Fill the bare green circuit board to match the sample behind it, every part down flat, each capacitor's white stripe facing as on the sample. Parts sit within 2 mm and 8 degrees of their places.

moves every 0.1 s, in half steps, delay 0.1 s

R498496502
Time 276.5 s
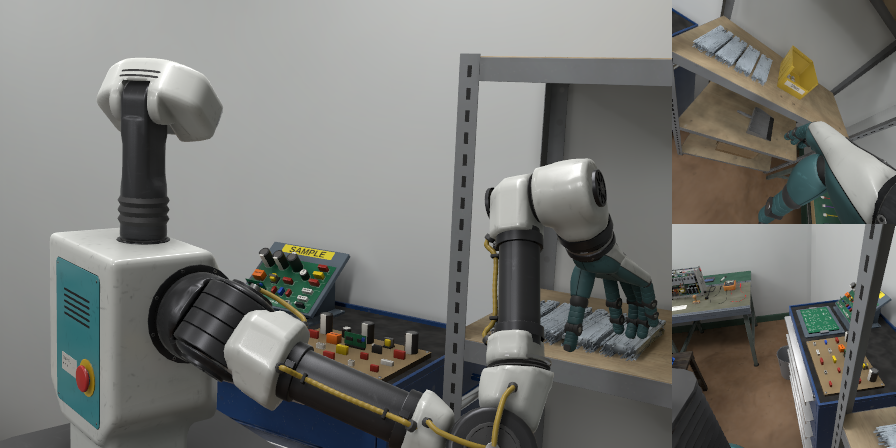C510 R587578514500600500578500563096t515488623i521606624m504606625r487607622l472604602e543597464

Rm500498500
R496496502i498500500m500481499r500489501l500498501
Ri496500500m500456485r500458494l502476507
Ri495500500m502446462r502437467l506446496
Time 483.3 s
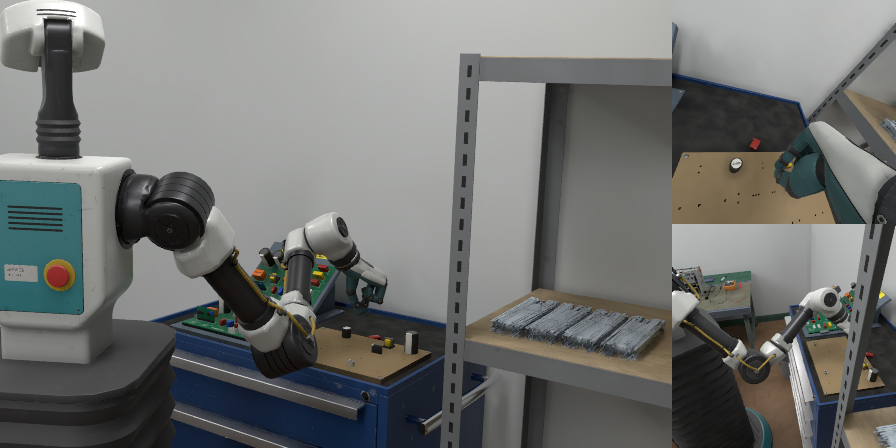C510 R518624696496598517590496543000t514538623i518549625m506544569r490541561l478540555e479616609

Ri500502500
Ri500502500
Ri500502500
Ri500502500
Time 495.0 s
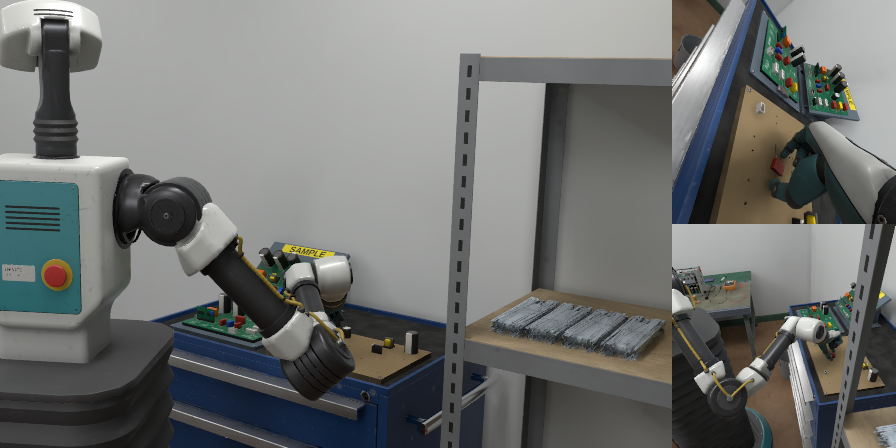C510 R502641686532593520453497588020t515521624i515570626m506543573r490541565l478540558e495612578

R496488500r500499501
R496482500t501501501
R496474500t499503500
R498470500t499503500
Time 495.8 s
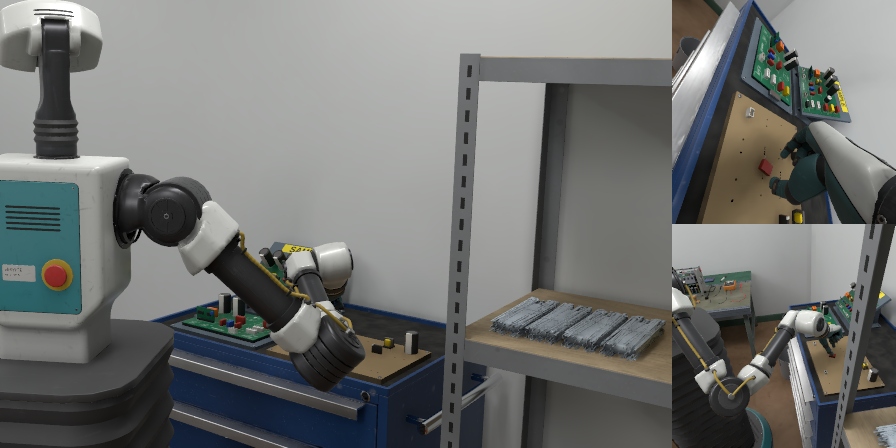C510 R501633685532593520453497588017t515525625i515570626m506543574r490540566l479539559e499608578

hold
R498494500498502502500t500495500i500504500
R498490502498506504500
R498490502497512506500
R498492502495516509500
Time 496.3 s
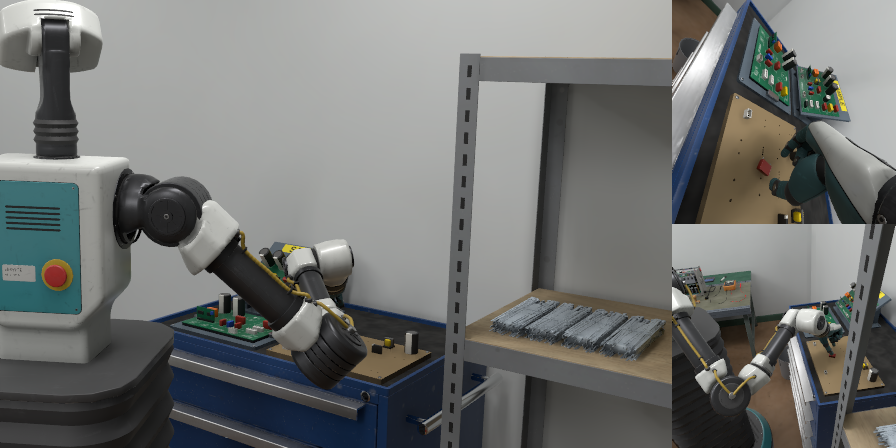C510 R501633686530593519456496590023t515520625i515573626m506544574r490540566l479539559e499608579

R500492502494522515500
R500492504494528519500
R502492504492534521500
R502494502493538525500
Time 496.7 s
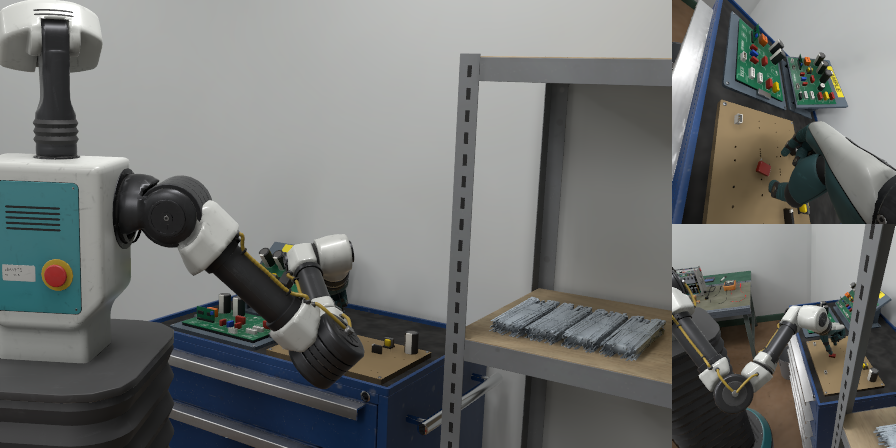C510 R502632686522597510473497596024t515520625i515574626m506544574r490540566l479539559e497609583

R502494502495540527500
R502494500497542527500
R502494500501542528500
R504496500503542530500
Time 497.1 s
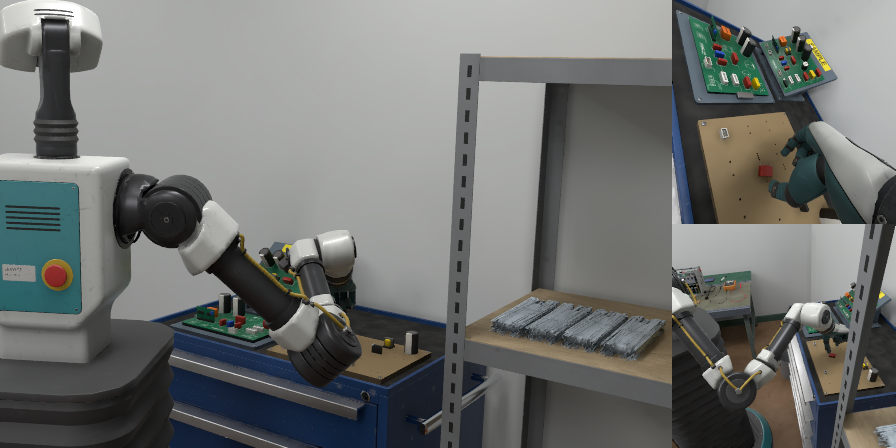C510 R502631686502600503506497600024t515520625i515574626m506544574r490540566l479539559e498608584

R504498498503542528500
R504498498505542528500
R502498496509542527500
R502498496511542527500
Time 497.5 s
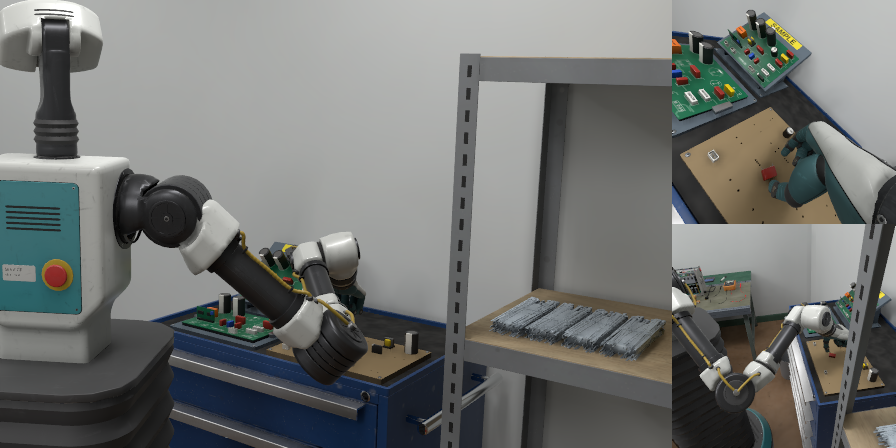C510 R503631686483598509537497593024t515520625i515574626m506544574r490540566l479539559e501605580

R502500496513542527500
R502502496515542524500
R499502494517542524500
R497504494517542522500
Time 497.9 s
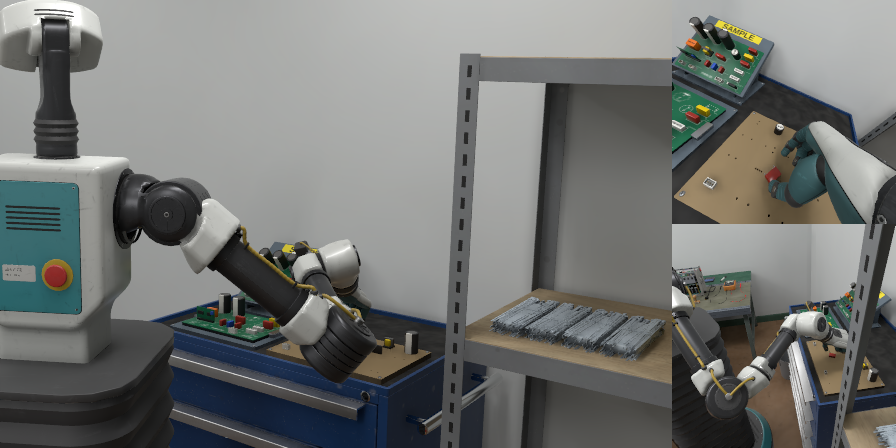C510 R503632685472593524560498580024t515520625i515574626m506544574r490540566l479539559e503603573

R497506494518540520500
R497508494520540518500
R497510494520534516500
R498512496517530512500
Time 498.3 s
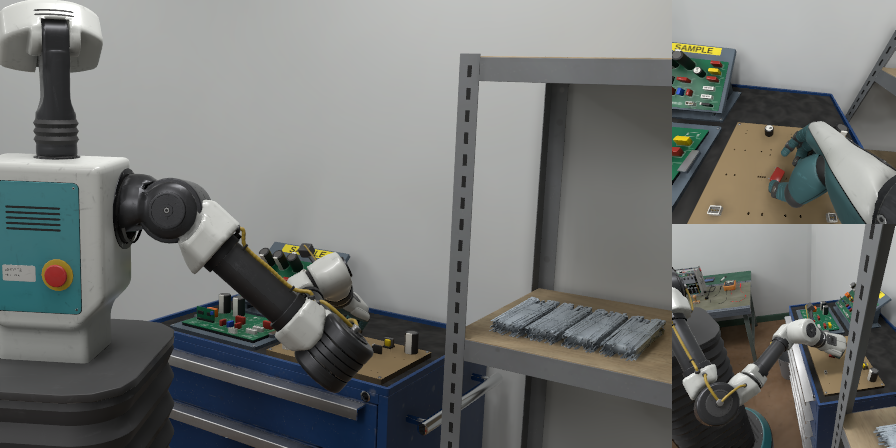C510 R503633685469584545581498559024t515520625i515574626m506544574r490540566l479539559e499607567

R498514498513524509500
R496514498509518507500
R496514500506510503500
R498514500
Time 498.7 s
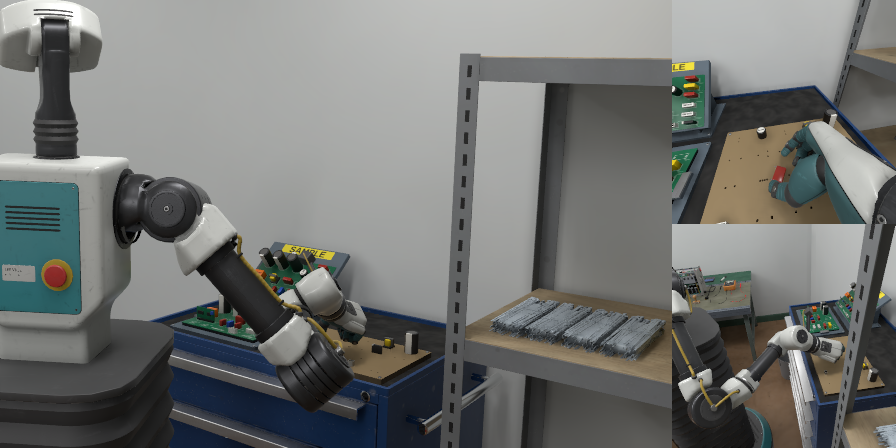C510 R503636684472577557589499546024t515520625i515574626m506544574r490540566l479539559e492614565

R498510500500502500500
hold
hold
hold
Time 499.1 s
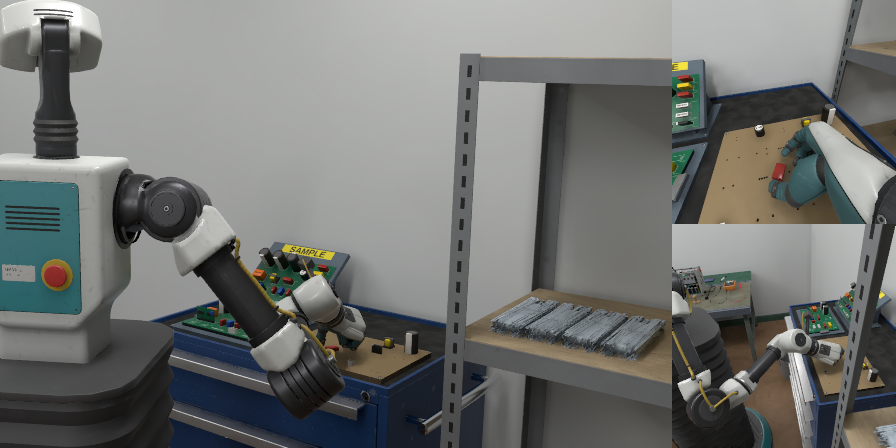C510 R503638684472577558590499544024t515520625i515574626m506544574r490540566l479539559e490615565

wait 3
R498502502
R498508502
R498512500
R498512500
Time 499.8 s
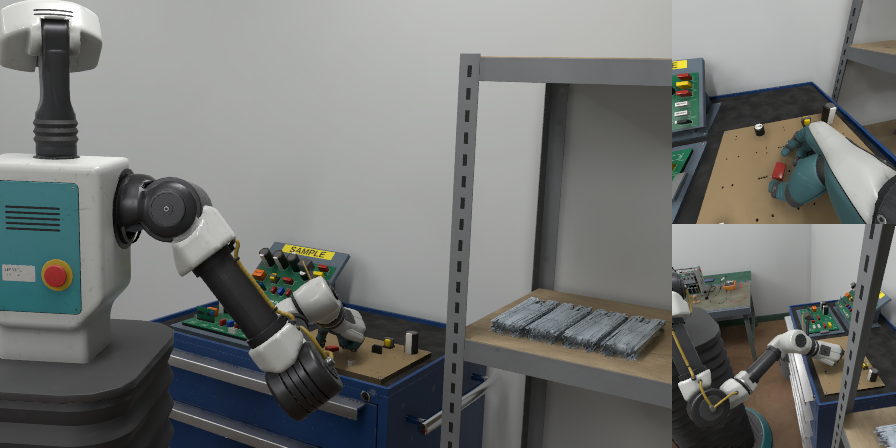C510 R503640684472577558590499544024t515520625i515574626m506544574r490540566l479539559e489616566

R498508500
R498504500
R498502500
hold
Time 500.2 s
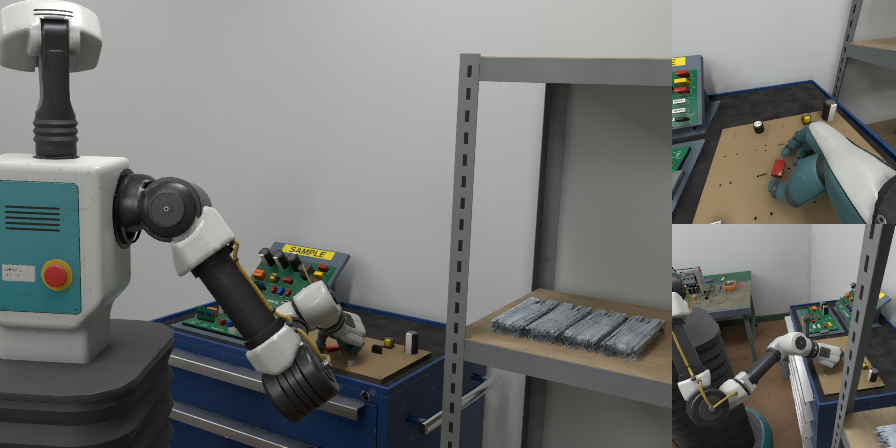C510 R503641684472577558590499544024t516520625i515574626m506544574r490540566l479539559e488617565

hold
Rt499507500i500494500
hold
Ri500494500
Rt499506500i500494500
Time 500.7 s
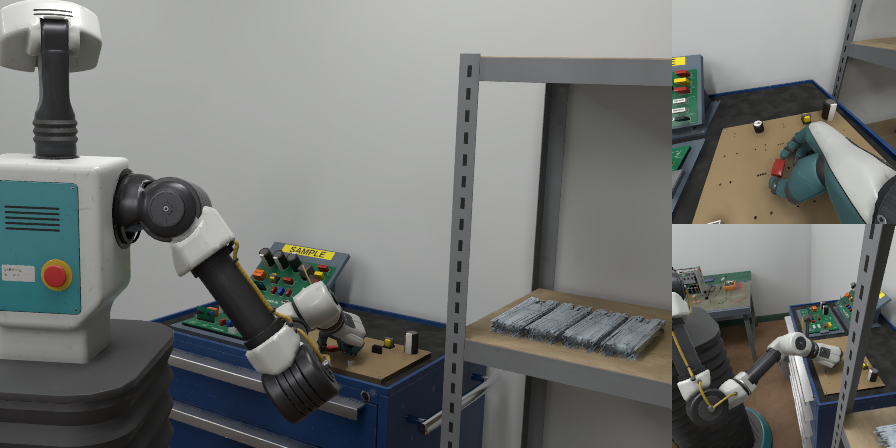C510 R503641684472577558590499544015t517526625i515568626m506544574r490540566l479539559e488617565

Rt498506500i500494500
Rt498506500i500494500
Rt498504499i500496499
Rt499508497i501492497m500500497r500500498l500500498
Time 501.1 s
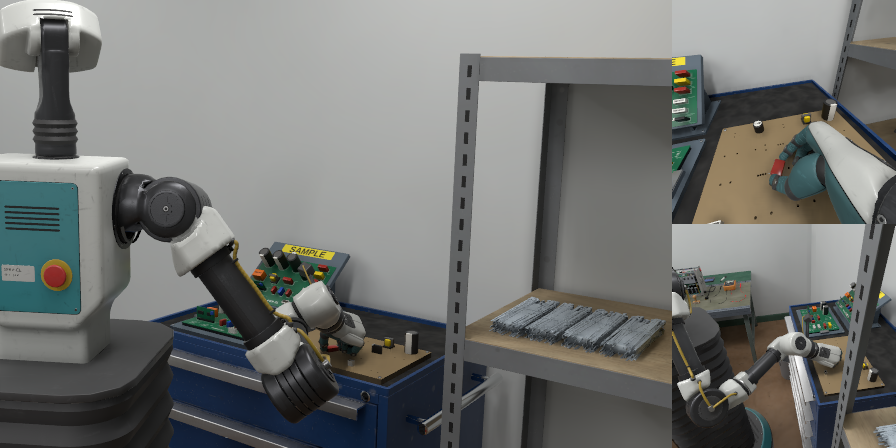C510 R503641684472577558590499544012t517527626i515565626m506544574r490540566l479539559e488617565

Ri501492497r500500497
Rt499511497i501490498m500500497r500500497l501500497
Ri501491498m500500497r500500497
Rm500500497r500500497l501501498
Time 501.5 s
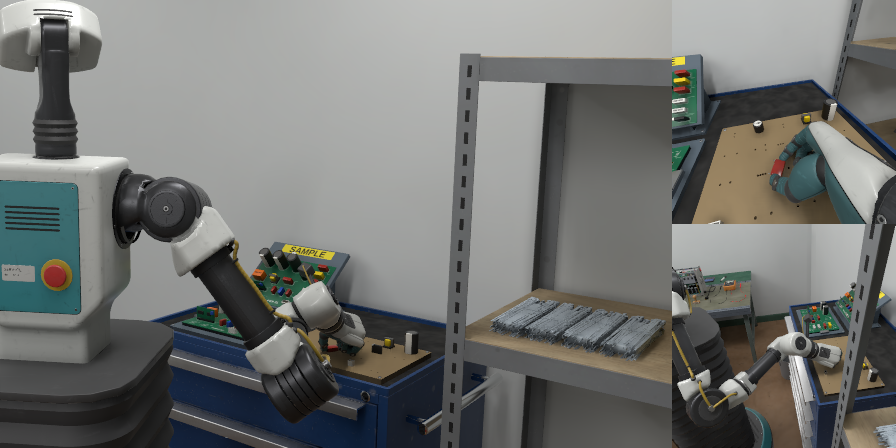C510 R503641684472577558590499544011t516528625i515564626m506544569r490540561l479540555e488617565

Rm500500497r500500497l500500498
hold
Rm500500497r500501498l500501498
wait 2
R498492502m500501498r500501499l500501499
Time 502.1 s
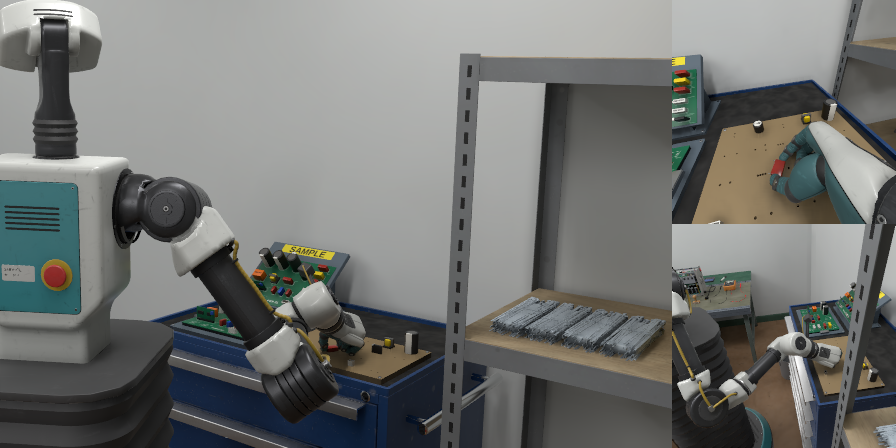C510 R503641684472577558590499544011t516528625i515564626m506544566r490541559l479541553e488617565

R496484502498498500500
R495474509496492496500t500509498i501492498r500501499
R491470513491486495500t500507499i501494499m500499501r500501500l501499501
R486472522487478491500m500499502r500500501
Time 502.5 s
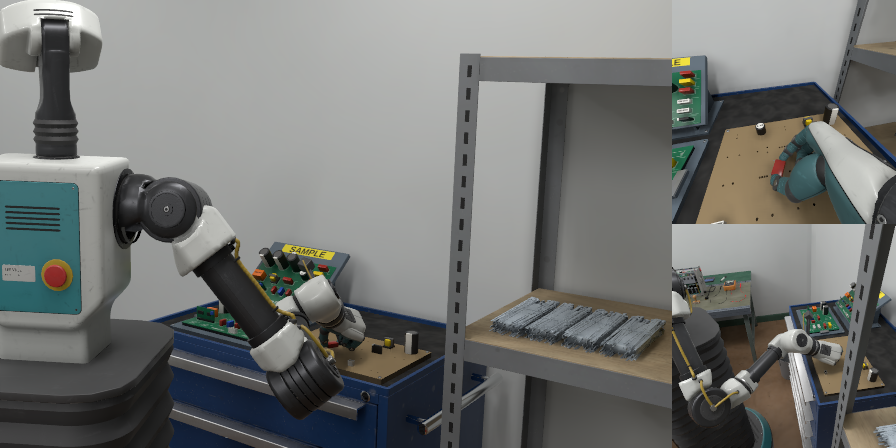C510 R502637685471579554587499549012t515528625i515564626m506545564r490542558l478541552e491615568

R483476526483472488500t501508499m500499503r500499502l500499502
R480480533478466482500i501493498
R478484537478462480500
R474486539477458478500
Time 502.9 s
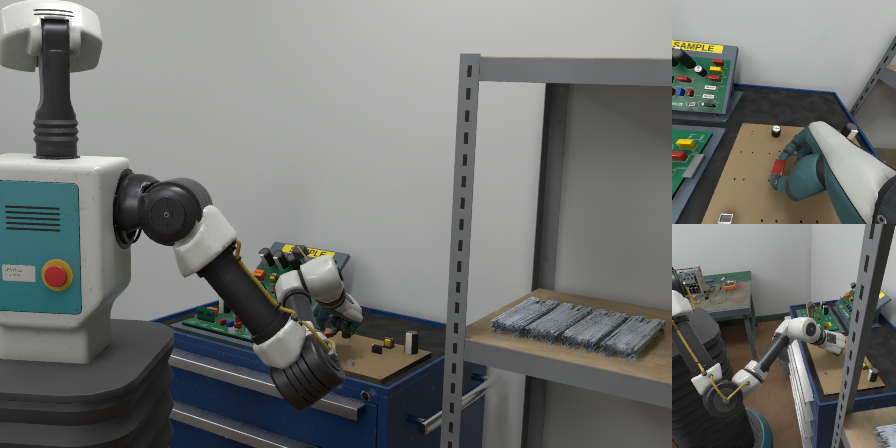C510 R499634691470589535573498568011t516528625i515565626m507544567r490541560l478540554e489617580

R472488537479456474500
R472488537481456472500
R472490535483458472500
R470492536484458470500
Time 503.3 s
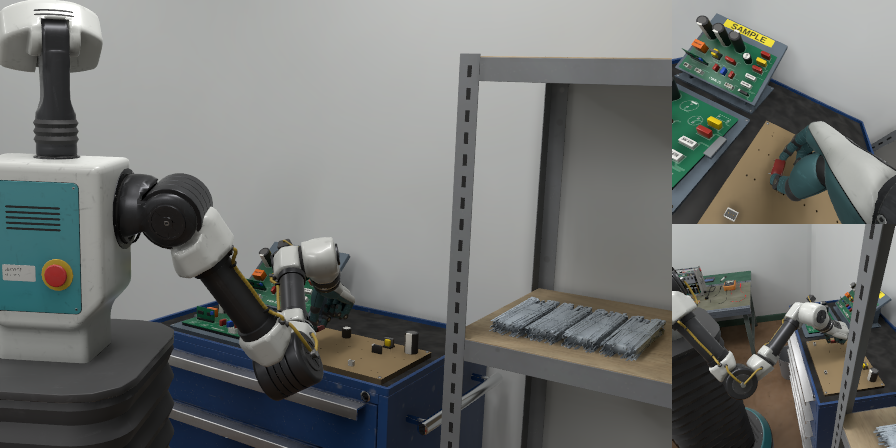C510 R493633699482598511545498589011t516528625i515565626m507544567r490541560l478540554e479620598

R470494534488458469500
R470494534490456467500
R471496531492456467500
R469496532496456466500
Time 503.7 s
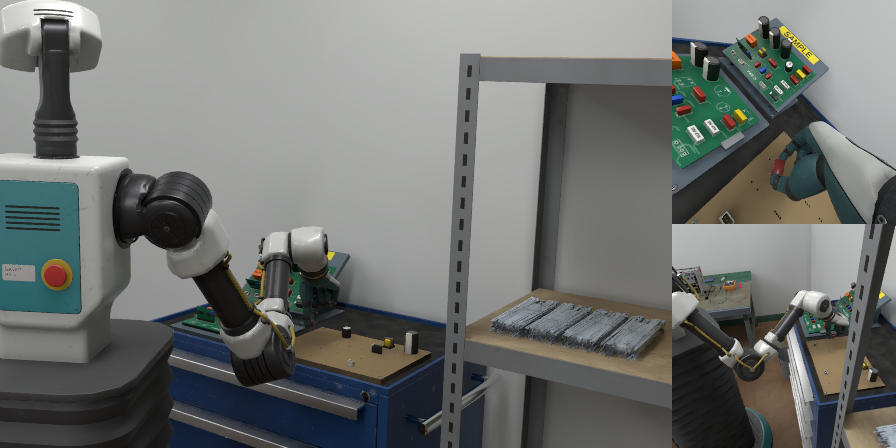C510 R489632705500600502518498598011t516528625i515565626m507544567r490541560l478540554e467621611

R469496530498458468500
R469496528500458468500
R471498527504458465500
R471500525506458467500
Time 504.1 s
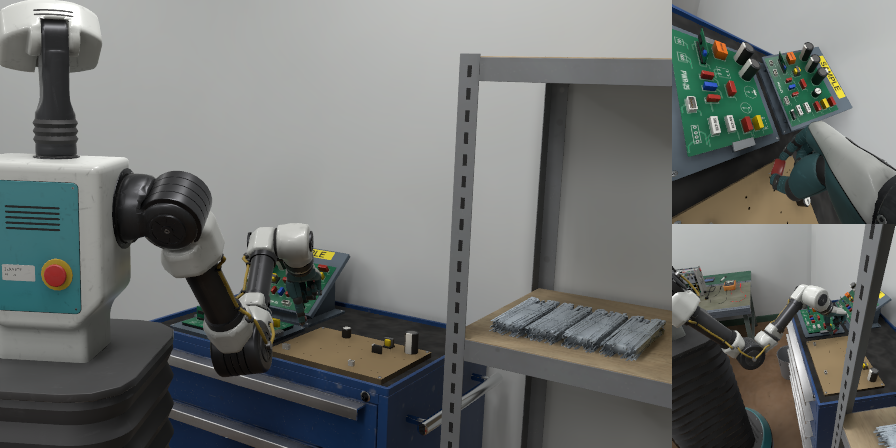C510 R483633713526596507483497599011t516528625i515565626m507544567r490541560l478540554e458621617

R471498525508456467500
R471500525511456469500
R470502523513458470500
R472502523517458470500
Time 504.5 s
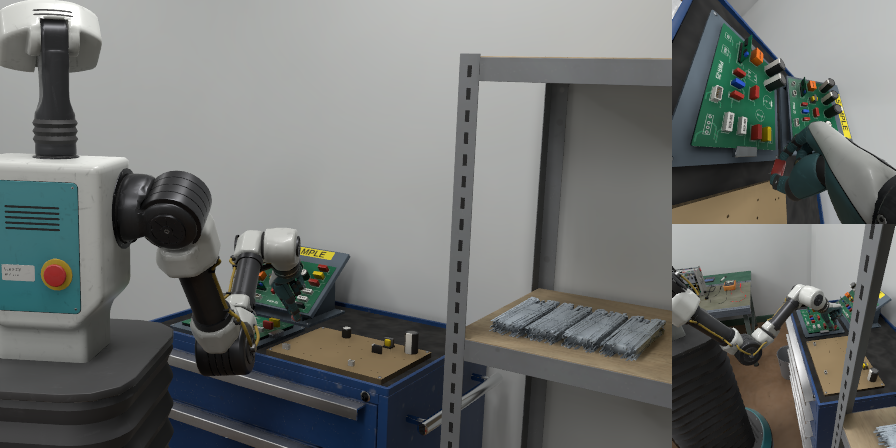C510 R478633719541588525453497588011t516528625i515565626m507544567r490541560l478540554e451622618

R474502523519458472500i501492498
R474506521519458474500t502508498i501491498
R476506521520460478500t502509498m500501499r500501499l501500499
R480506518520464480500t501510497i501490497
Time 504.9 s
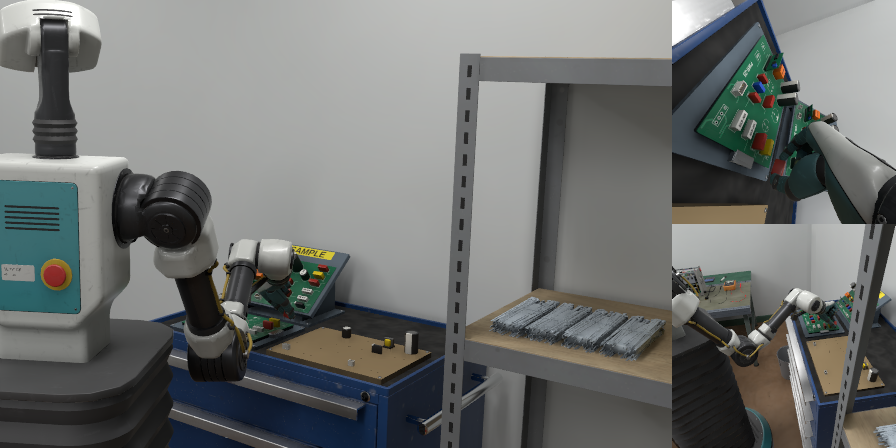C510 R474634724546576546432496573011t517528625i515565626m507544567r490541560l478540554e449624615

R484508516518468484500m500501498r500501498
R487508512515476488500t499508498i501491498l500501499
R491508509511482491500t500507499i501493499m500499500r499500500
R493508505507488495500m500499502r500500501l500500501
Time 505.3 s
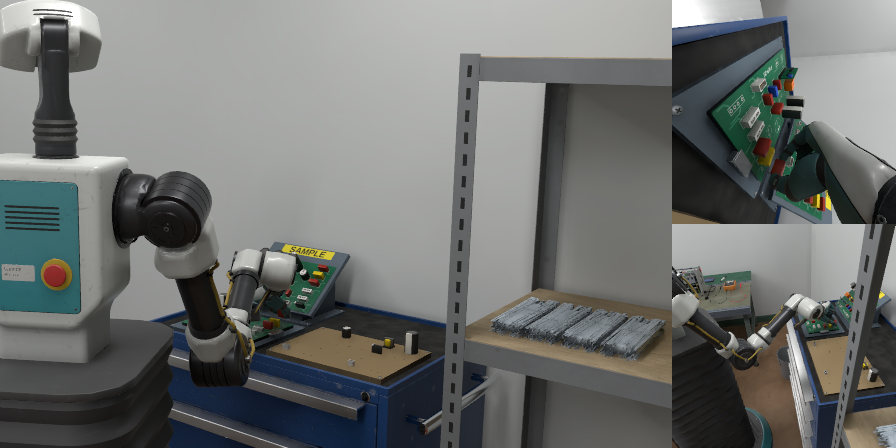C510 R471636728543566562419497559011t517528625i515565626m507544565r490542558l479541553e451625612

R494508501504492498500r500499502
R496504498t500507498
R498500498
R498498498
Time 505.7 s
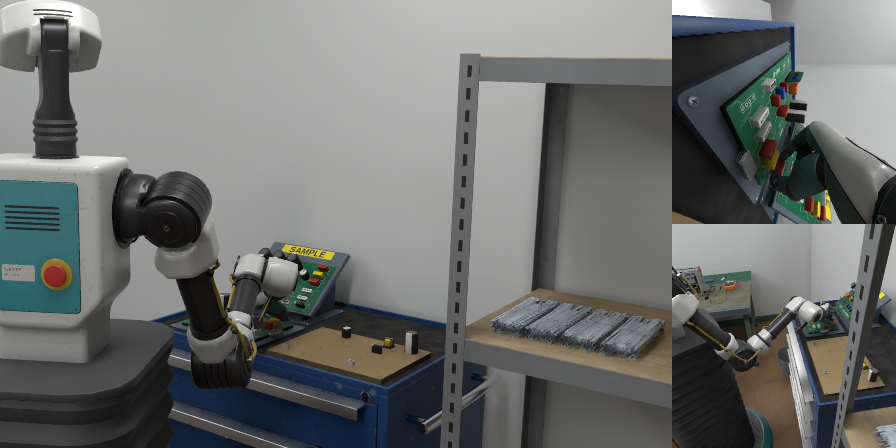C510 R471637728541564565417497556011t517528625i515565626m507544567r490541560l478541554e452625612

hold
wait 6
R498494496
hold
hold
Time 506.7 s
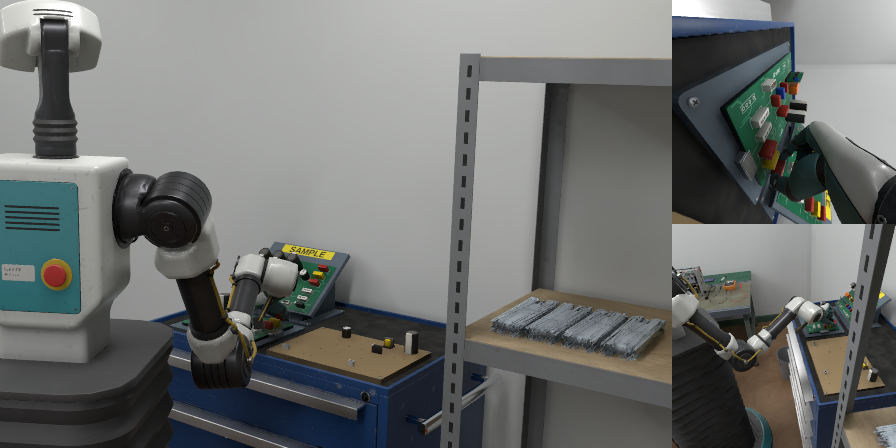C510 R471637728541564565417497556011t517528625i515565626m507544567r490541560l478541554e452625612

hold
R498498496500496500500
R497498494500492498500
R497498494
R498500496
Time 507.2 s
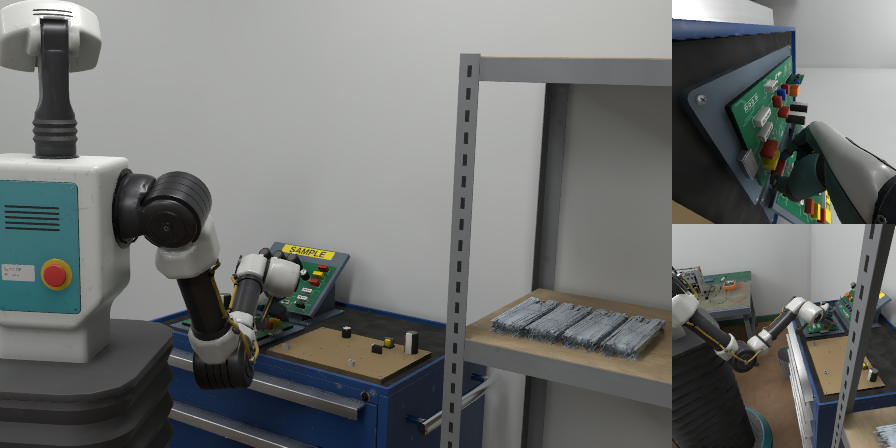C510 R470638727539564566415497553011t517528625i515565626m507544567r490541560l478541554e453625611

R498502498500498500500
R498502500
R498500500500500500500
hold
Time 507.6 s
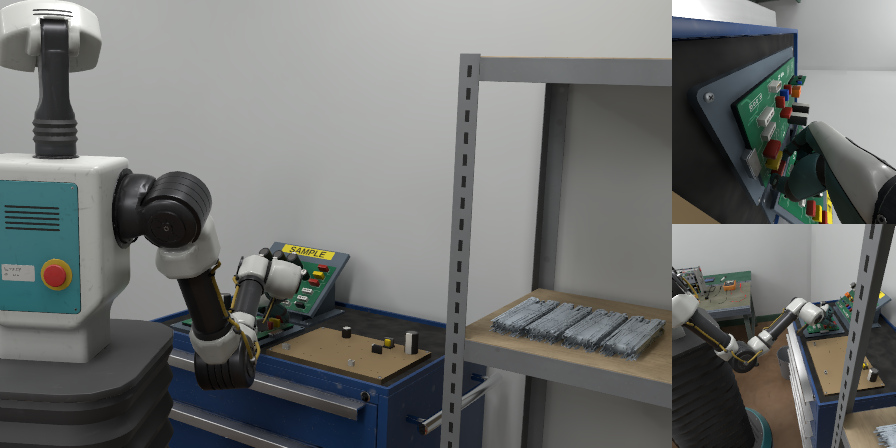C510 R471639728539564566415497552011t517528625i515565626m507544567r490541560l478541554e453625611

hold
hold
R498498496
R498502496
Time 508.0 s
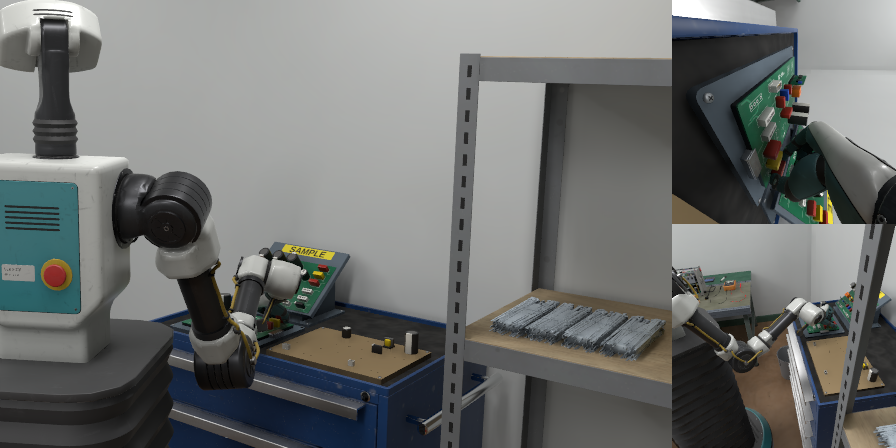C510 R470639727539564566415497552011t517528625i515565626m507544567r490541560l478541554e453625611

hold
hold
Rt499506499i501492498m500500501l500500501
hold
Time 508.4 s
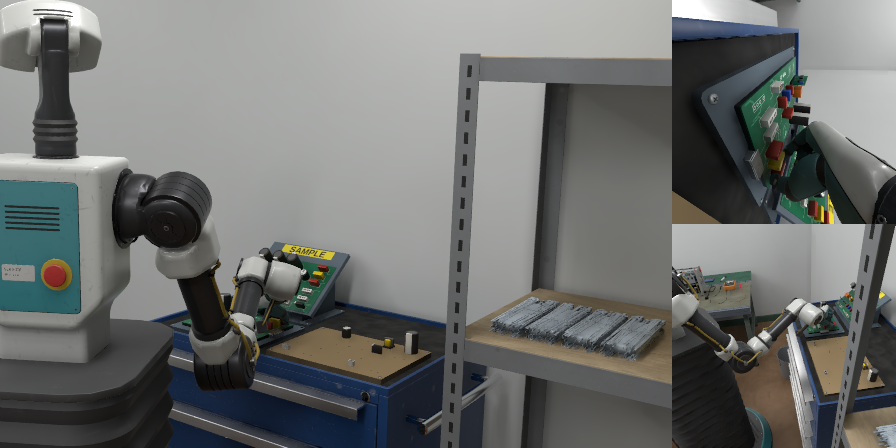C510 R470639727539564566415497552011t516528625i515565626m507544567r490541560l478541555e453626611

hold
Rt500504499i501496499
R498494498t501500500i500501500m500500499l500500499
Rt501498500i500503500
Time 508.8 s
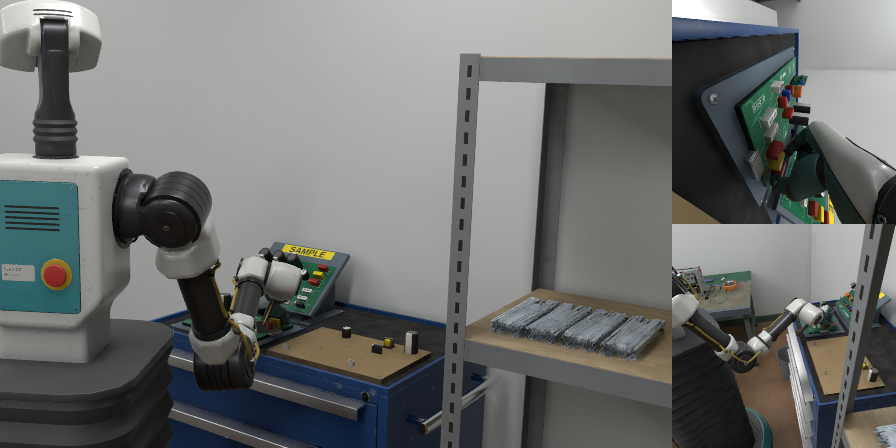C510 R470639727539564566415497552012t516527625i515565626m507544568r490541560l478541555e453626611

Rt500496500i499504500
R498488498t500491499i500510499m500500502r500500501l500500501
R498480498t499494499i500507499r500500502
R504470496498500500500i500504500r500501503l500500502
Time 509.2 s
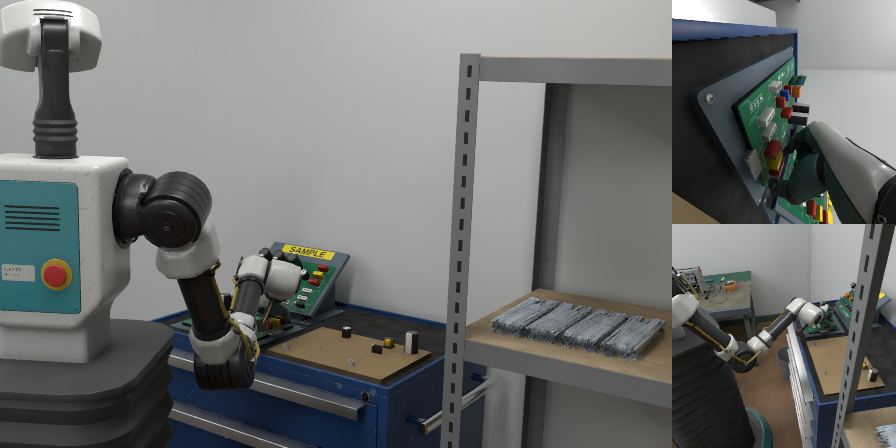C510 R470638727539564566415497552024t516520624i515574625m507544569r490541561l478541555e453625611

R513466488496500502500t499500500i500499500m500500505r500500503
R529468475491500507500i500499500l500500502
R548474460485500510500r500500502
R563482451481502512500m499500502r500500502
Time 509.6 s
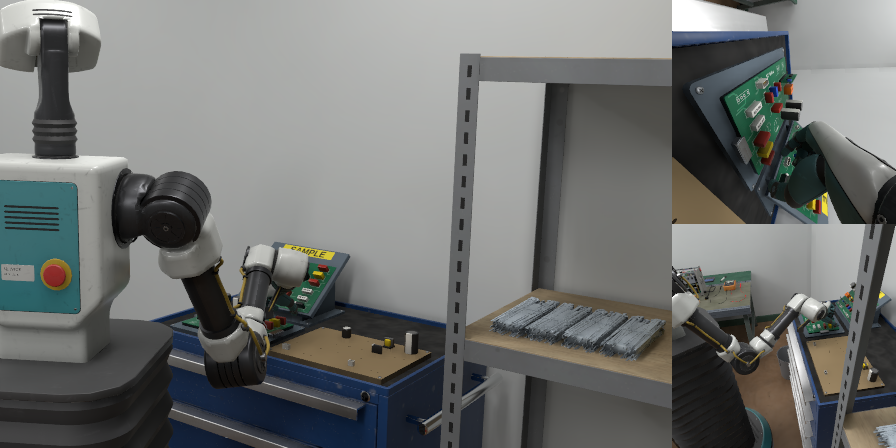C510 R476632723536570562415497553024t516520624i515574625m507543573r490541564l478541557e462623610

R572486444478502515500r500499502l501499502
R576488439476500515500
R578490439476500515500
R578492439476502515500
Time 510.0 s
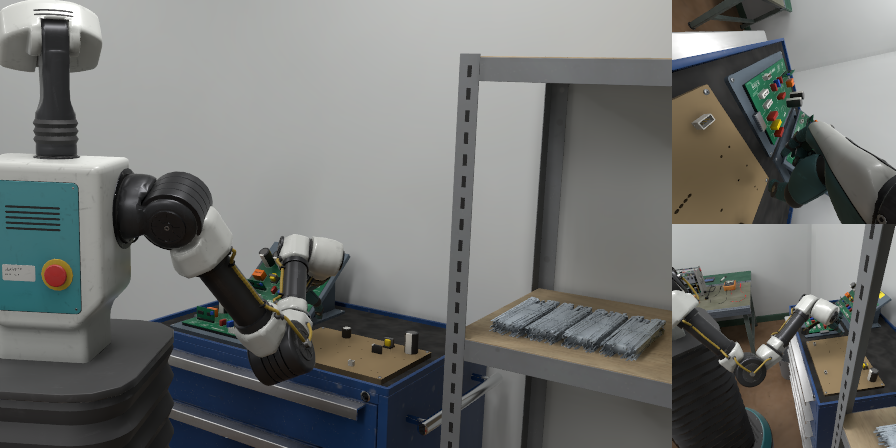C510 R492631710528583549416497554023t515520624i515574625m506543574r490540566l479540559e484615603

R578492439476502517500
R578494439476500517500
R578498441478500517500
R578500443478502515500
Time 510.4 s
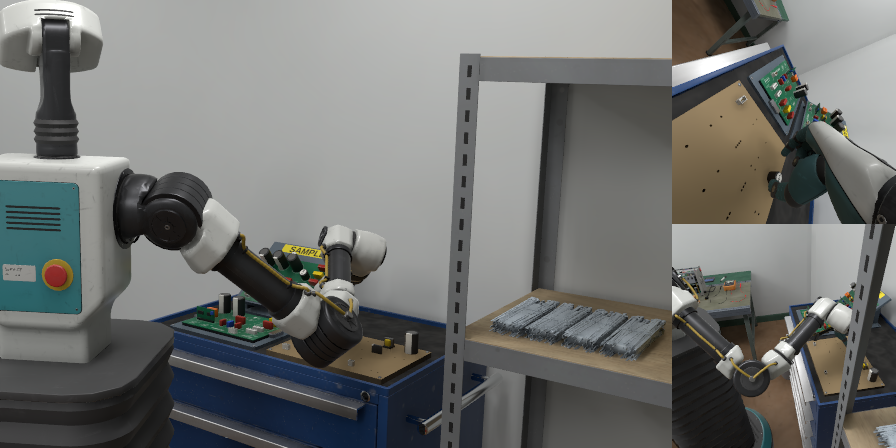C510 R509631697518592534417497555023t515520624i515574625m506543574r490540566l479540559e501602595

R572502446478502515500
R563506451481500514500
R552510458483500512500
R535514472489500507500
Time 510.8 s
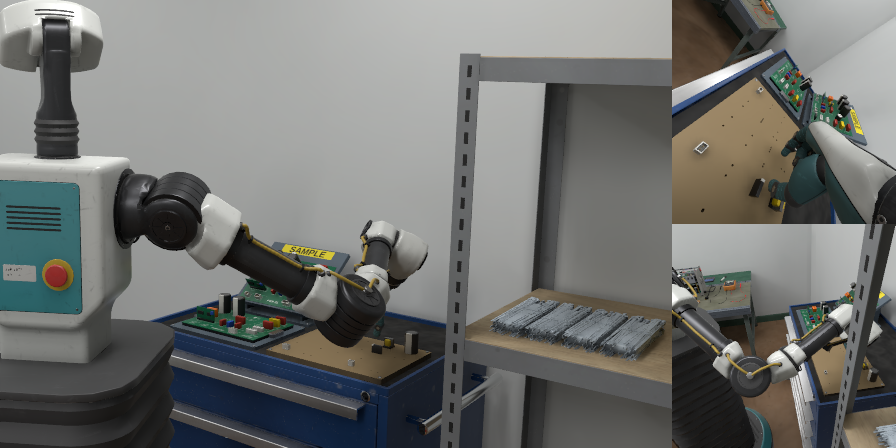C510 R524633686508598519417496556023t515520624i515574625m506543574r490540566l479540559e507593593

R522514481493500505500
R509514489
R502508496498502500500
R498504498
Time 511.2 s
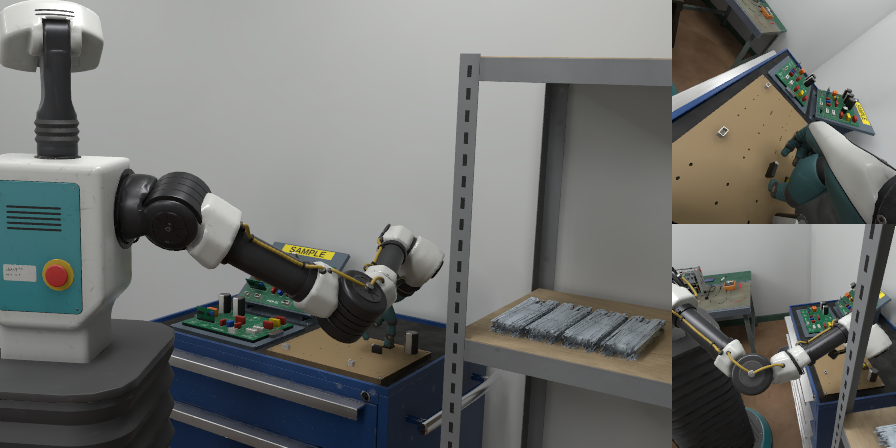C510 R526636684506598517418496557023t515520624i515574625m506543574r490540566l479540559e507593594

hold
hold
hold
R498508498t500505500i500495500
R498518498
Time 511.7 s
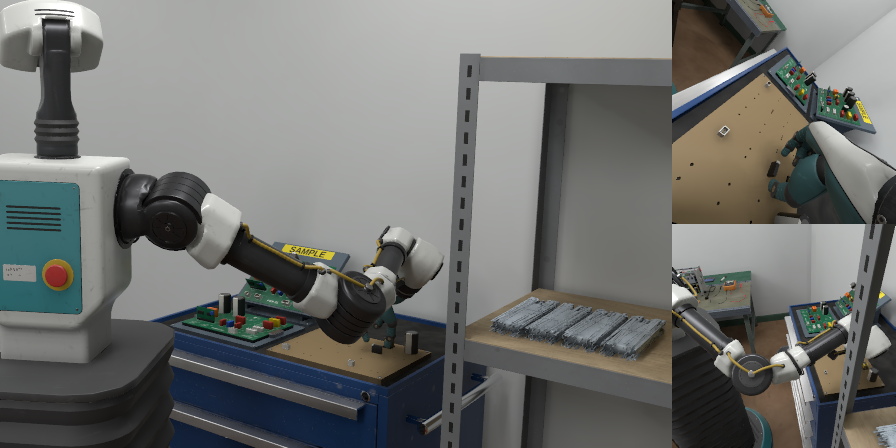C510 R526638684507598517418496557020t516523624i515572626m506543574r490540566l479540559e507594594

R498516498t500505500i500495500
R496506500t500504500i500495500
Rt500504500i500495500
R498496498t499504500i500494500
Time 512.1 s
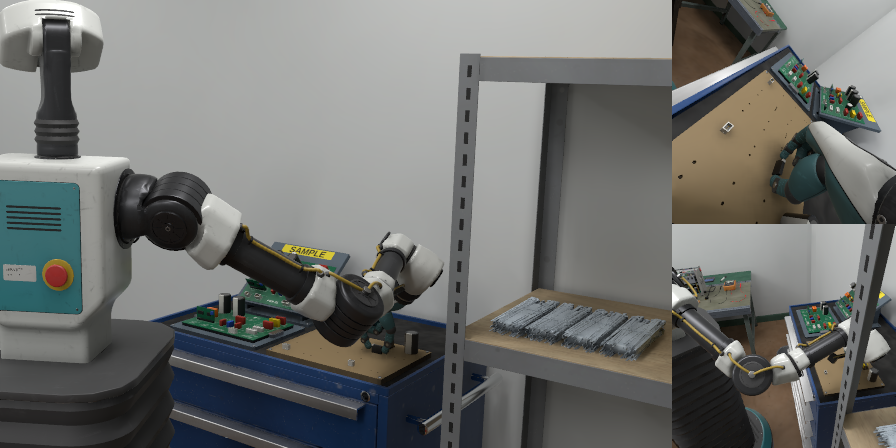C510 R526640684507598517418496557013t516527624i515567626m506543574r490540566l479540559e506595595

Rt499504500i500494500
Rt500501500i500498500
Rt501505498i501495498m500500499r500500499
Rt501508498i501493498m500500497r500500497l500500497
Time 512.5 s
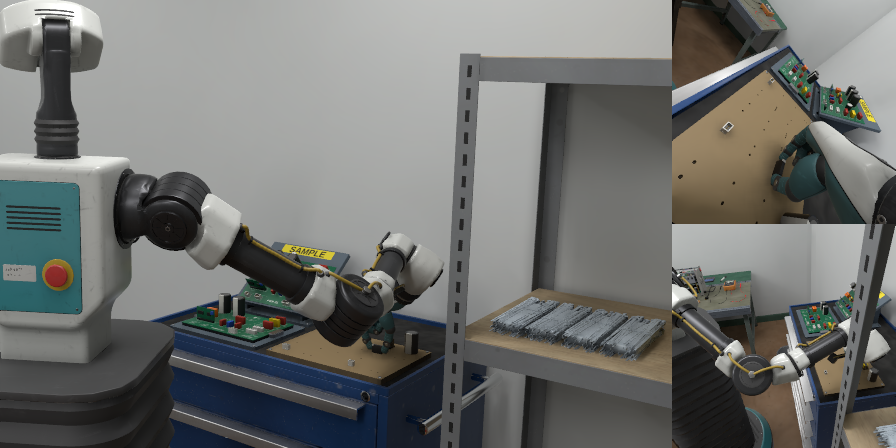C510 R526640684507598517418496557010t515528624i516564626m506543574r490540566l479540559e506595595

R498490498i501493498
R496482498t501508498i501492498m500500497r500500497
R486474502m500500497r500500497l501501498
R472470505m500500497r500500497l501501498
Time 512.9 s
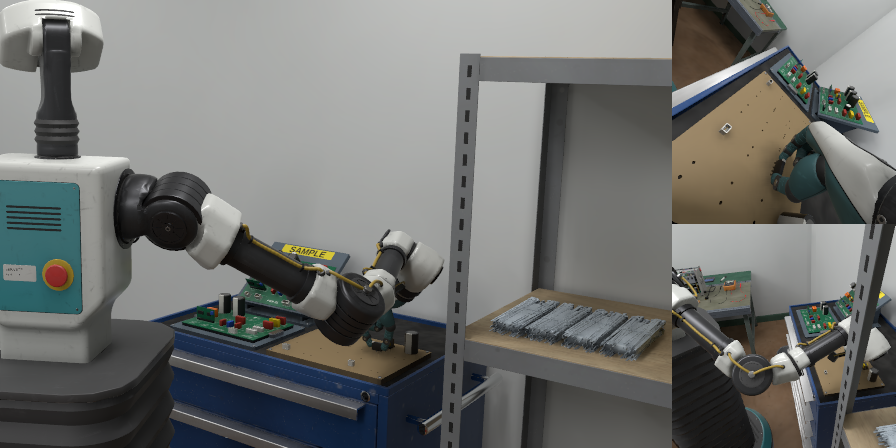C510 R525637684507598517418496557010t515529624i516564626m506544570r490540562l479540556e507594594

R453472511
R436478517m500500497r500501497l500500498
R418484521
R408486524m500500497l500501498
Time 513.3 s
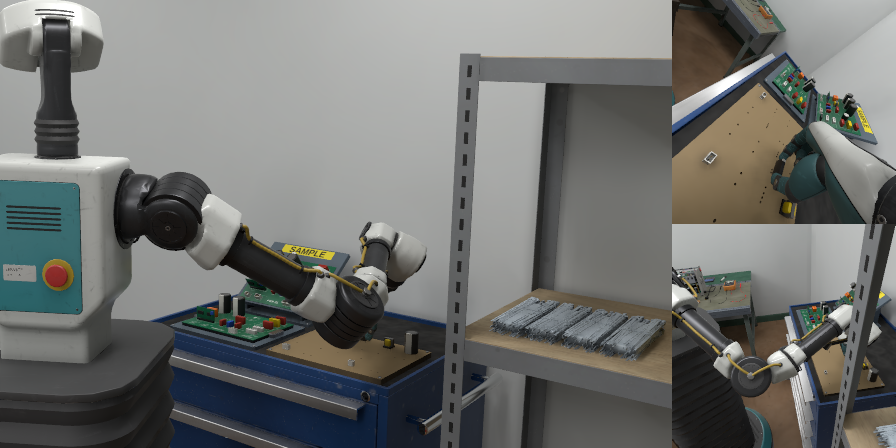C510 R511633688507598517418496557010t516529624i516564626m506544567r490541558l479540553e505597594

R402490527
R398492528m500501498r499501499
R398494528
R398496528
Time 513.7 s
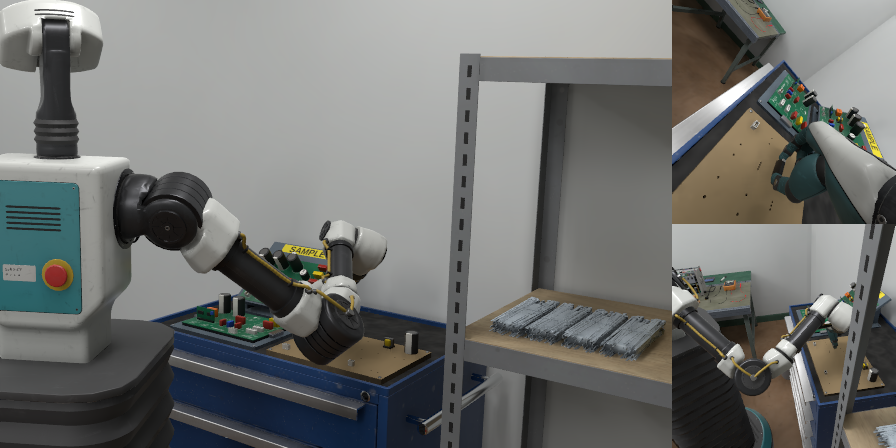C510 R490632694507598517418496557010t516529624i516564626m506545564r490542558l479542552e495607600

R400498527
R400498527
R402500527
R406502525
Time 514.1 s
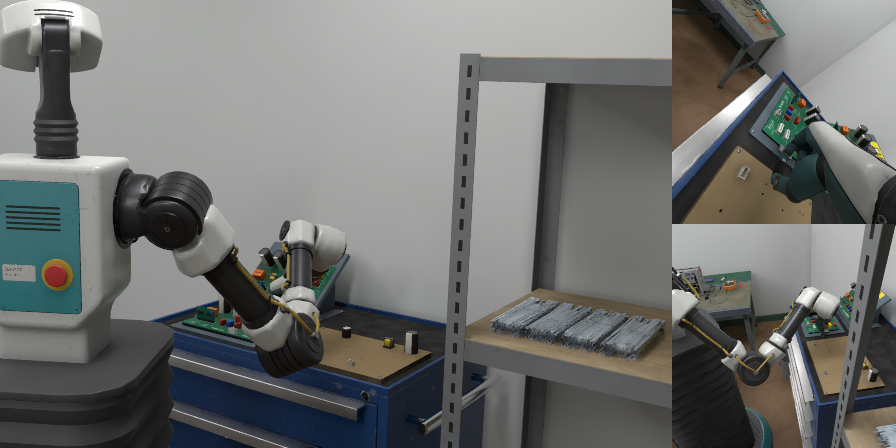C510 R470633700507598517418496557010t516529624i516564626m506545564r490542557l479542552e477617609

R416504522
R430506518
R445508512
R459508509
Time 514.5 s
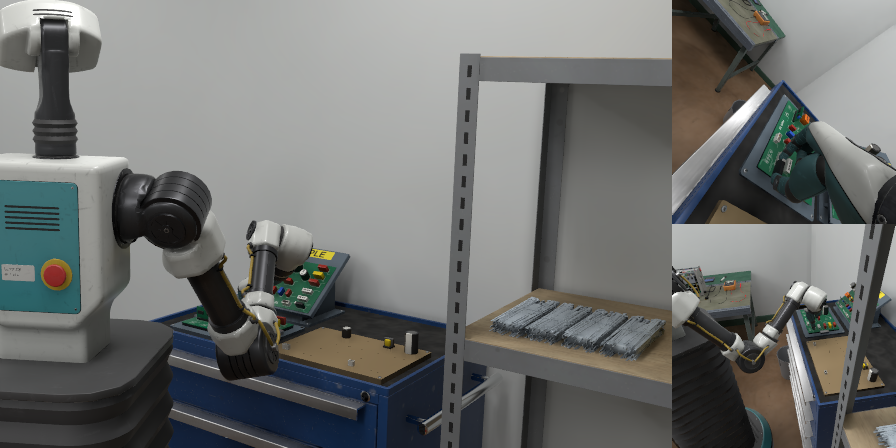C510 R457635704507598516418496557010t516529624i516564626m506545564r490542557l479542552e460622615

R474508505
R488508501
R494506499
hold
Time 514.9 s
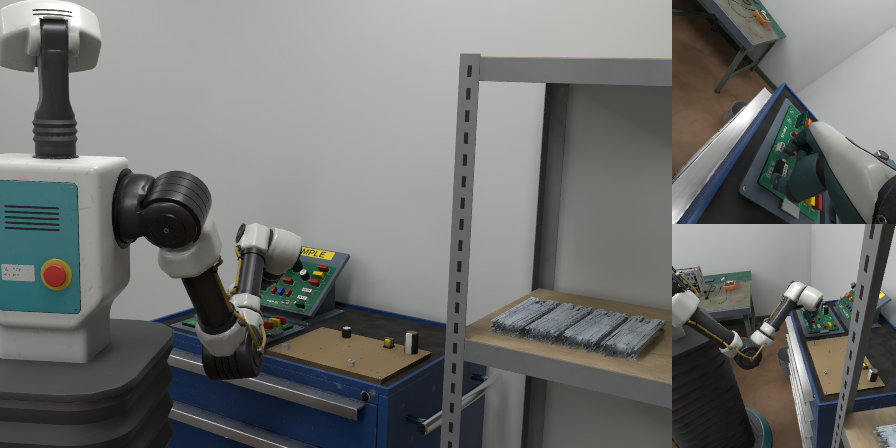C510 R454637704507598516418496557010t516529624i516564626m506545564r490542557l479542552e456622615

R498498498
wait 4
R498498498
R500500498502500502500
hold
